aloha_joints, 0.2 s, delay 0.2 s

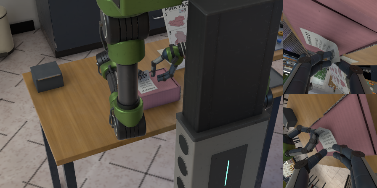R joints -2 -13 115 71 -74 108, 431 -34 931, 16 55 -82, -28 -77 -57, 13, tips 0 -15 146, 12 15 147, -12 15 147. L joints -8 -6 107 24 -58 -141, 491 22 909, 1 -75 -66, 95 22 -23, 0, tips 0 9 145, 12 -3 142, -12 -2 137. Torso joints 676. Base. Camera -943 578 2009, 73 -29 -62, -38 -93 -1
[-0.134, -0.100, 1.872, 0.424, -1.013, -2.465, 0.00, 0.000, 0.009, 0.145, 0.012, -0.003, 0.142, -0.012, -0.002, 0.137, -0.031, -0.234, 1.999, 1.233, -1.287, 1.890, 0.10, 0.000, -0.015, 0.146, 0.012, 0.015, 0.147, -0.012, 0.015, 0.147, 0.676, 0.000, 0.000, 0.000]

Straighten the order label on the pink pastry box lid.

[-0.145, -0.104, 1.873, 0.395, -1.006, -2.448, 0.00, 0.000, 0.015, 0.147, 0.012, 0.004, 0.138, -0.012, 0.008, 0.137, -0.031, -0.234, 1.998, 1.234, -1.287, 1.890, 0.10, 0.000, -0.015, 0.146, 0.012, 0.015, 0.147, -0.012, 0.015, 0.147, 0.676, 0.000, 0.000, 0.000]
